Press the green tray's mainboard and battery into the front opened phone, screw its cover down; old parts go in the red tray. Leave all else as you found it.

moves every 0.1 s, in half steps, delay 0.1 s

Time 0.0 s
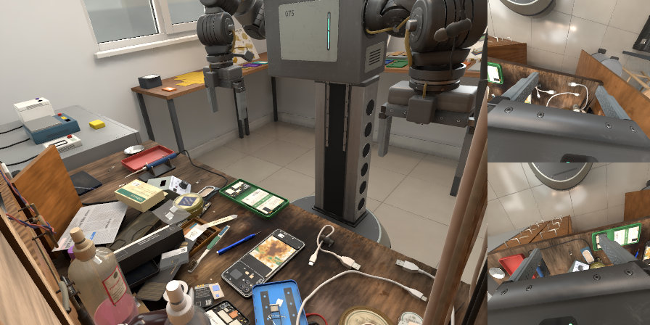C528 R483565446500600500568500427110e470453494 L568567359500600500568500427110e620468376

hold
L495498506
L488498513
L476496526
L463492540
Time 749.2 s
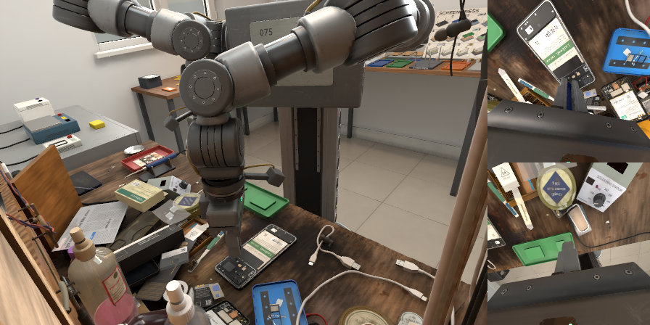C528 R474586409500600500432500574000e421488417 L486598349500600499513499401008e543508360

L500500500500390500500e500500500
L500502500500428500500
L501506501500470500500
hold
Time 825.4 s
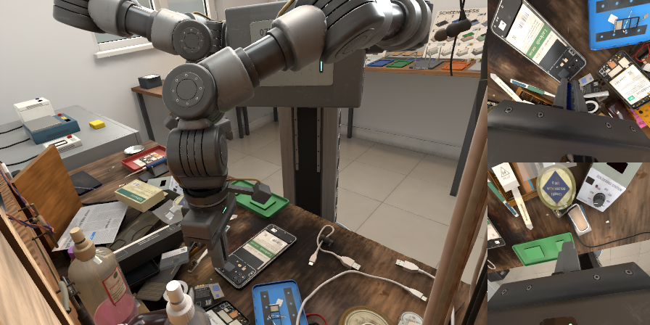C528 R474586409500600500432500574000e421488417 L479598344500600500459500409008e534507367

L500506500500614500500e500502500
L500506500500614500500e500502500
L500506500500614500500e500500500
L501506501500608500500e497508500
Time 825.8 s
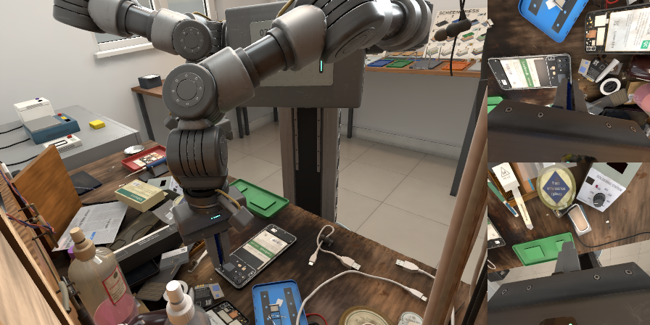C528 R474586409500600500432500574000e421488418 L479598344499600500406500465008e534507367

L500506500500570500500
L500506500500528500500
hold
hold
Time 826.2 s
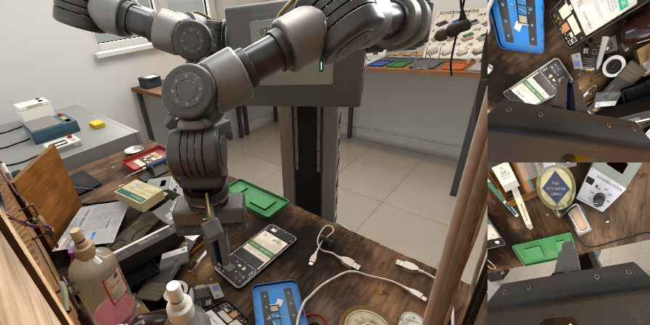C528 R474586409500600500432500574000e421488417 L479598344500600500400500504008e534507367

L500506500500502500500
hold
hold
L500506500500548500500e499502501
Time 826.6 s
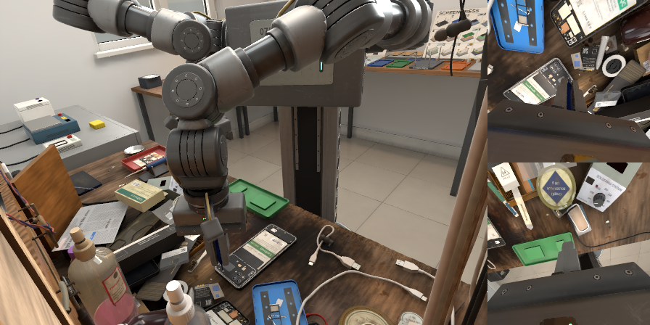C528 R474586409500600500432500574000e421488417 L479598344500600500400500505008e534507367

L500506500500594500500e499502501
L500506500500620500500e500502500
L500506500500620500500e500502500
L500506500500622500500e500502500
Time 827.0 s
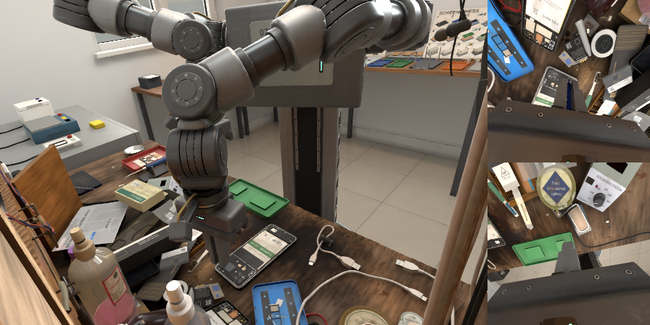C528 R474586409500600500432500574000e421488417 L479598344500600500422499562008e534507368

L500506500500620500500e496508502
L500506500500620500500e496508502
L500506500500622500500e500500500
L500506500500620500500e499500501
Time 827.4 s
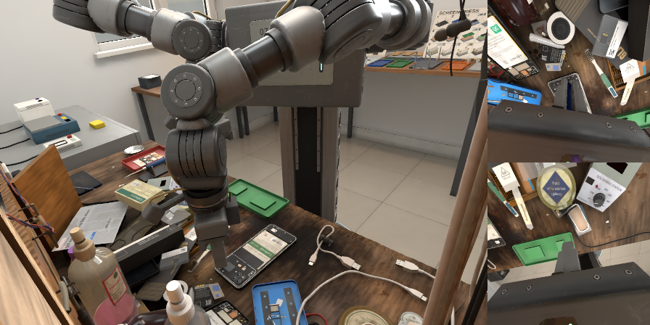C528 R474586409500600500432500574000e421488417 L479598344500600500506500600008e533507368

L500506500500620500500e501502499
L500506500500620500500e501502499
L500506500500614500500
L500506500500574500500
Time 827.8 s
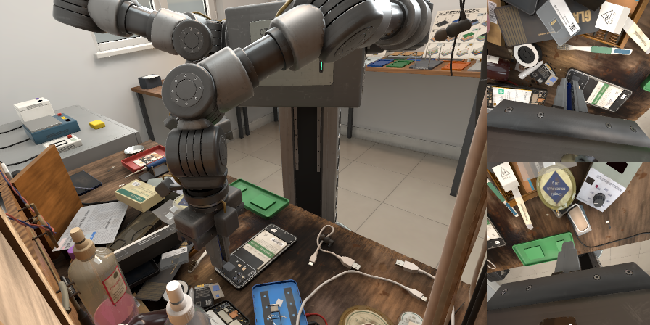C528 R474586409500600500432500574000e421488417 L479598344500600500571500571008e533506368

L500506500500530500500
hold
hold
hold
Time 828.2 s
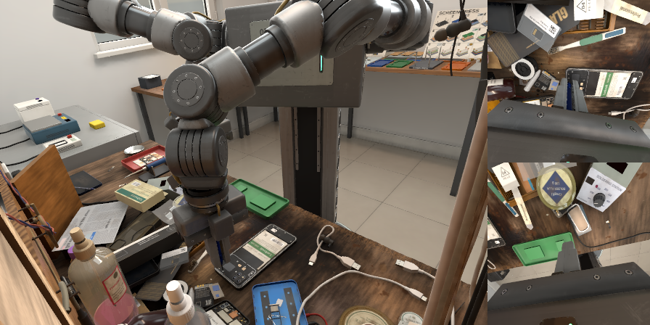C528 R474586409500600500432500574000e421488417 L479598344500600500585500553008e533505368

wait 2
L500502500
L500498500500494500500
L500498500500454500500
L500498500500412500500
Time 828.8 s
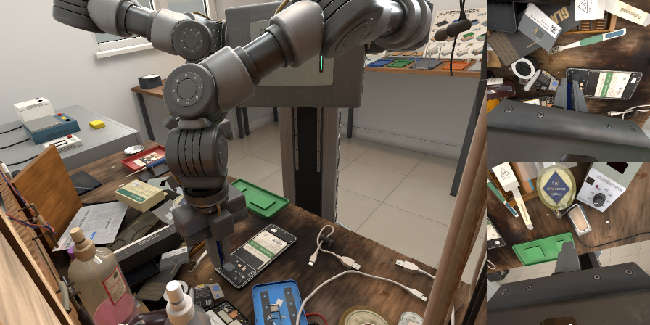C528 R474586409500600500432500574000e421488417 L479598344500600500582500557008e533505368

L500500500500388500500
L500500500500382500500
L501500501500380500500
L501498501500382500500
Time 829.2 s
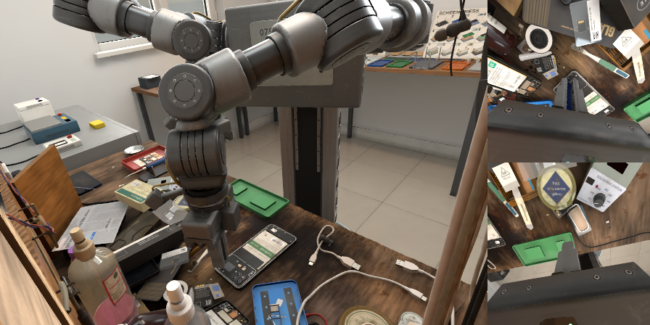C528 R474586409500600500432500574000e421488417 L479598344500600500517500599008e534509367

L500498500500384500500e500506500
L500500500500384500500e499500501
L500500500500384500500e500498500
L499500501500382500500e499498501
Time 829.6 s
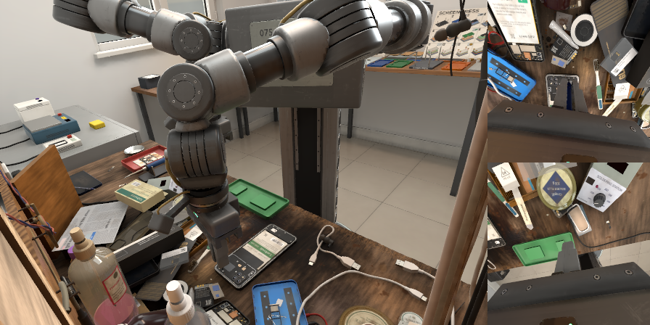C528 R474586409500600500432500574000e421488418 L479598344500600500438500579008e534512367

L500502500500380500500e500500500
L500500500500380500500e500502500
L500498500500382500500e500500500
L501500501500382500500e501500499
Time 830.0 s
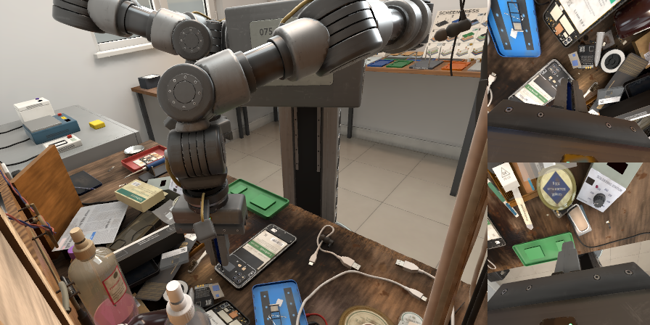C528 R474586409500600500432500574000e421488417 L479598344500600500400500506008e534512366

L500498500500380500500e501498499
L500500500500382500500e500498500
L500500500500384500500e500502500
L500498500500382500500e500502500
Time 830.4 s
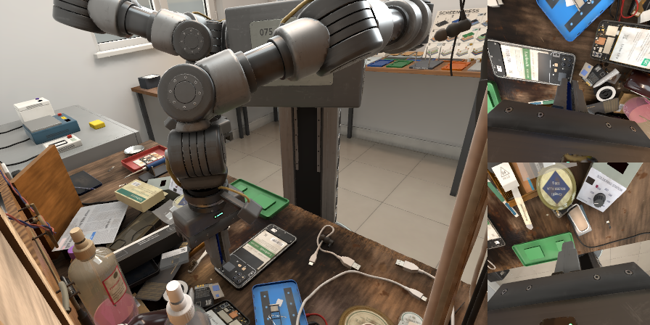C528 R474586409500600500432500574000e421488417 L479598344500600500429500429008e534512366

L501500501500380500500e500502500
L501500501500380500500e499500501
L500500500500382500500e497496503
L500500500501382501500e500500500
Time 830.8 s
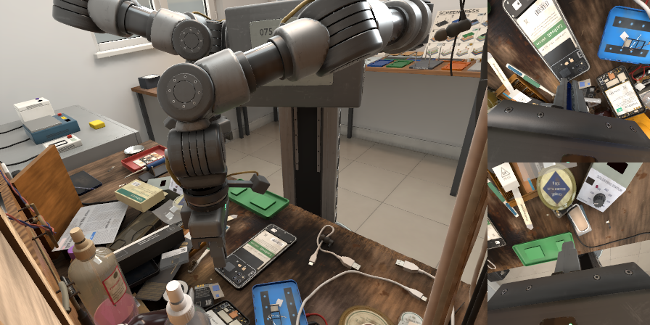C528 R474586409500600500432500574000e421488417 L479598344500600499506499400008e534512366

L500500500500380500500e499496501
L501500499500390500500
L500504500500430500500
L500504500500472500500
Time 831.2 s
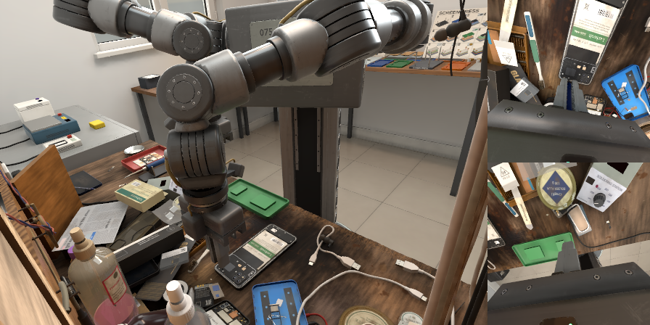C528 R474586409500600500432500574000e421489417 L479598344500600500575500434008e534512367

L500504500
L500504500500500500500
hold
hold
L500506500500508500500
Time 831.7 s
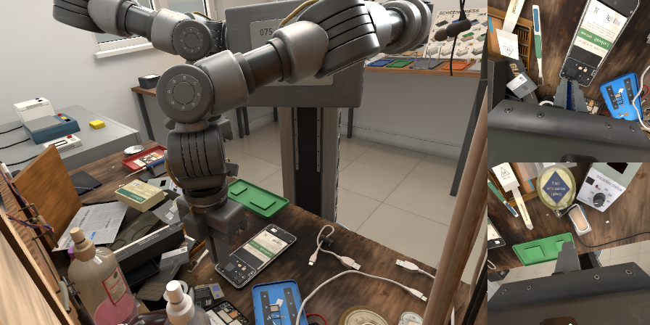C528 R474586409500600500432500574000e421488417 L479598344500600500579500439008e533513367

L500506500500516500500
L500508500500522500500
L500508500500532500500e503492497
L500508500500566500500e501480501
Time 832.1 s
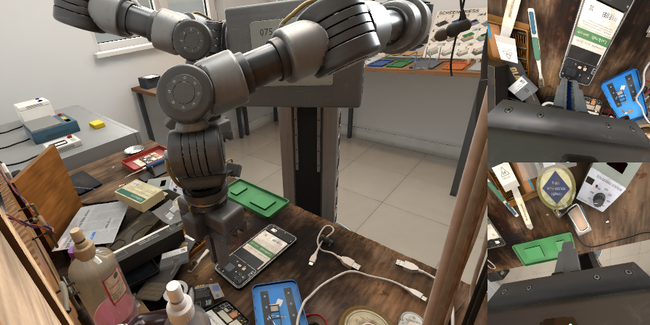C528 R474586409500600500432500574000e421488417 L479598344500600499573499432008e534513367

L500508500500602500500
L500508500500624500500
L500508500501628499500e496490504
L500508500501628499500e497496503
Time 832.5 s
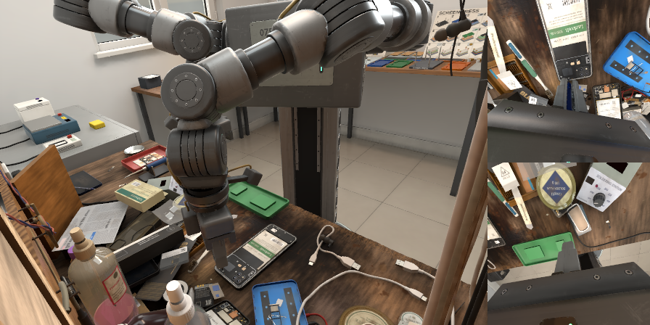C528 R474586409500600500432500574000e421488417 L479598344499600499521500402008e534508367

L500508500500628500500e500502500
L500508500500628500500e501504499
L500508500500626500500e501502499
L500508500500628500500e501502499
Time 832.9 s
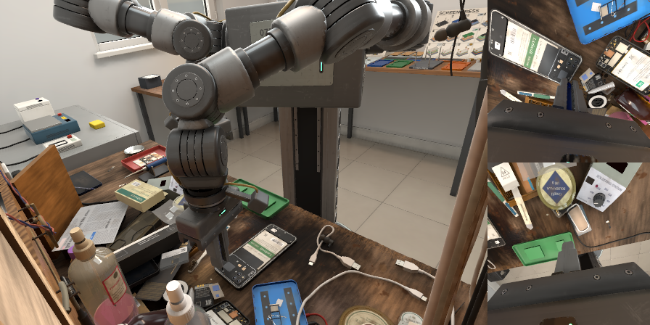C528 R474586409500600500432500574000e421488417 L479598344499600500437500423008e534507367

L500508500500630500500e501502499
L500508500500628500500e500502500
L500508500500628500500e496508502
L500508500500628500500e497508500
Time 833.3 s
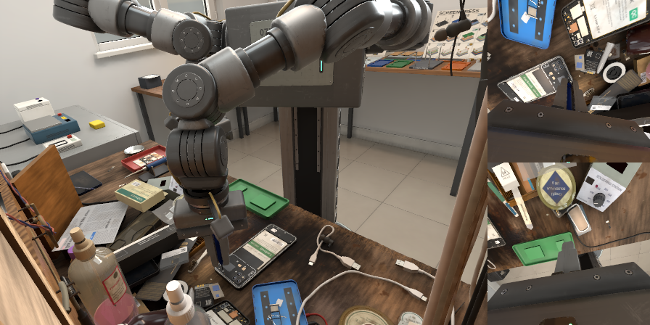C528 R474586409500600500432500574000e421488417 L479598344500600501400500501008e534506368

L500508500500628500500e501504499
L500508500500628500500e500504500
L500508500500628500500e501504499
L500508500500628500500e500502500
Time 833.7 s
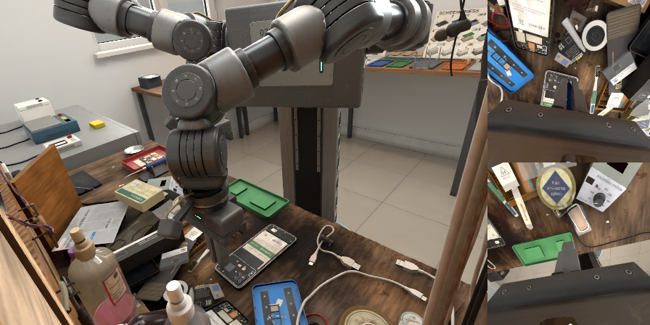C528 R474586409500600500432500574000e421488417 L479598344500600500438500578008e533507368

L500508500500626500500e501502499
L500508500500628500500e499508499
L500508500500630500500e496508502
L500508500500628500500e500504500
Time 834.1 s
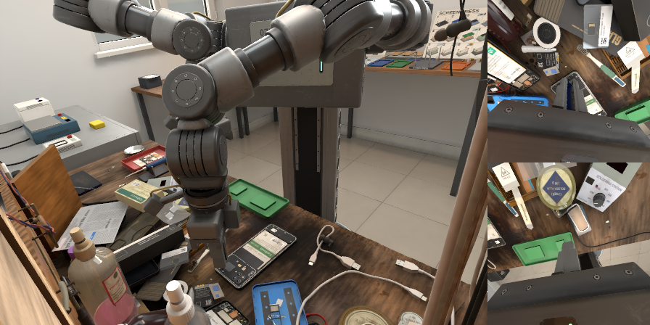C528 R474586409500600500432500574000e421488417 L479598344500600500521500598008e533507368

L500508500500620500500e499500501
L500508500500578500500
L500508500500534500500
hold
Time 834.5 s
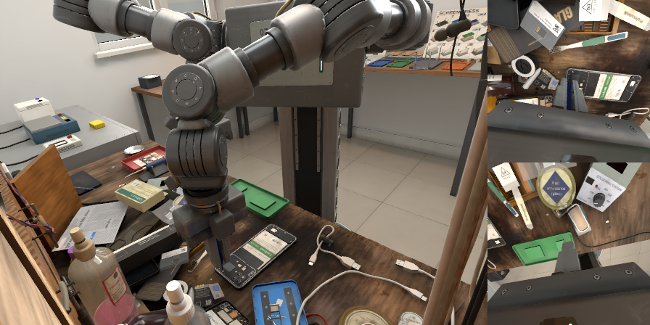C528 R474586409500600500432500574000e421488417 L479598344500600500583500556008e533506368

hold
hold
hold
hold
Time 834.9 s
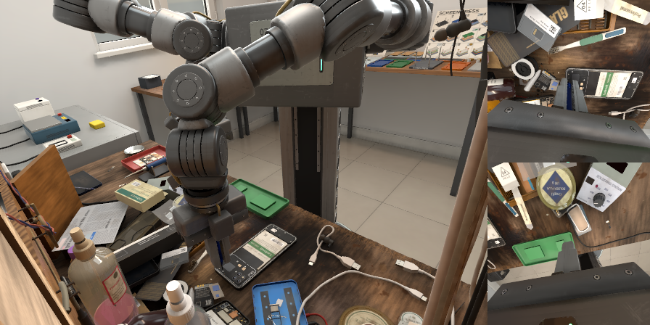C528 R474586409500600500432500574000e421488417 L479598344500600500585500553008e533506368

L500502500
L500498500501494499500
L500498500501454499500
L499498501500412500500
